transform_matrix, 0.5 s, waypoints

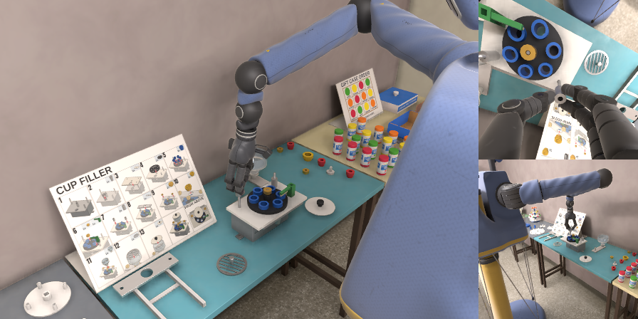R 686 -71 190, 9 7 -99, -35 94 3, 7, tips 0 -16 176, 15 14 178, -15 14 178. Base. Camera -128 696 961, 62 -59 -52, -69 -72 -1
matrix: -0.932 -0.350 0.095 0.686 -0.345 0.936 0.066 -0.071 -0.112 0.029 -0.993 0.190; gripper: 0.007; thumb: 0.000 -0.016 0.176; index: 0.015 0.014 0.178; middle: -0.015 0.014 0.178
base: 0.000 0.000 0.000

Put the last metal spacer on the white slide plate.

matrix: -0.932 -0.350 0.095 0.685 -0.345 0.936 0.066 -0.071 -0.112 0.029 -0.993 0.177; gripper: 0.000; thumb: 0.000 -0.005 0.171; index: 0.015 0.005 0.174; middle: -0.015 0.005 0.175
